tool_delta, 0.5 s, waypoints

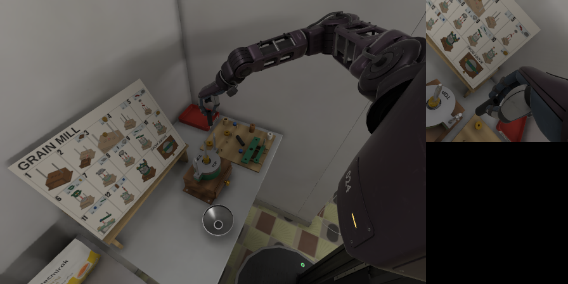R -32 456 549, -1 100 -5, -96 0 28, 10, tips 12 27 104, 20 51 105, 5 50 105, -8 35 48, -18 35 43. Base. Camera 742, -3 74 67, 100 4 0

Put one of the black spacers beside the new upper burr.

R631506486501500480490t501512496i499493498m500495498r499501499l500501500 B500500500
